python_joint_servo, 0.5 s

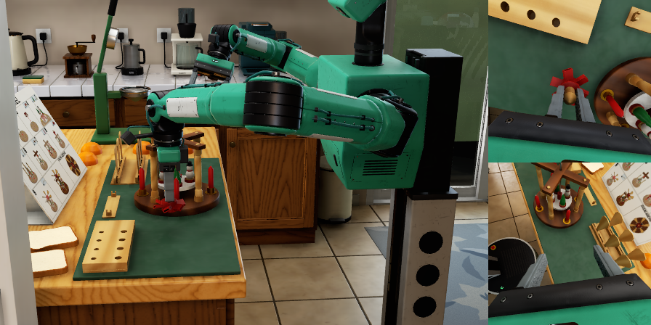R joints 101 80 -78 130 -69 66 152, 462 -254 234, 33 55 -76, 94 -23 24, 80. L joints 112 41 -112 107 103 -79 65, 562 191 99, 1 0 -100, 7 -100 0, 20. Torso joints 646. Base. Camera 529 1628 632, -9 -95 -30, -100 10 1
right.servo_j([1.762, 1.390, -1.362, 2.267, -1.208, 1.149, 2.644])
right.gripper.move(0.080)
left.servo_j([1.952, 0.720, -1.951, 1.864, 1.803, -1.372, 1.142])
left.gripper.move(0.020)
torso.move(0.646)
base.move(0.000, 0.000, 0.000)

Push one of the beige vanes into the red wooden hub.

right.servo_j([1.760, 1.390, -1.363, 2.267, -1.209, 1.147, 2.643])
left.servo_j([2.151, 0.530, -1.887, 1.795, 2.045, -1.468, 1.911])
left.gripper.move(0.010)
torso.move(0.647)
